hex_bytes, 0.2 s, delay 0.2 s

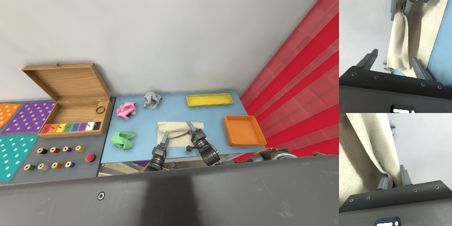R 117 615 314, -43 6 90, 0 -100 7, 26. L -12 622 234, 34 9 94, 1 100 -10, 92. Base. Head -5 57. Camera 689, 0 84 54, 100 0 0

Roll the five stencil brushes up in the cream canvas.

800800800800800800C949037698517E57EF7F935F800800800800800
